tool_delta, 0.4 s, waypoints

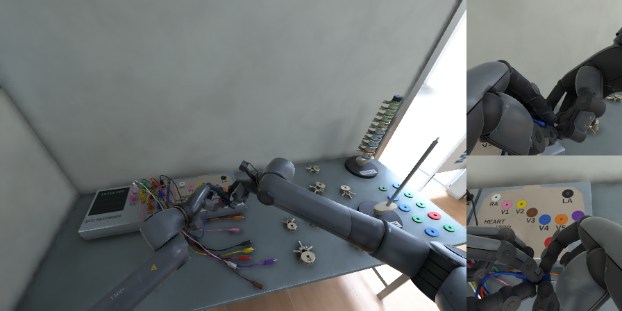R -17 520 418, -62 71 -33, -5 38 92, 1, tips 17 34 107, 25 57 109, 6 45 63, -14 43 57. L -31 497 411, 69 66 30, 2 40 -92, 3, tips 17 -38 122, 24 -55 124, 6 -59 125, -13 -41 62. Base. Camera 667, 0 61 80, 100 0 0

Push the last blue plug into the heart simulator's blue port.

R499500498499499500506t500495501i501506500m500499501r500500501 L500500498500500500497t502480492i499509496m500513494r500500496 B500500500
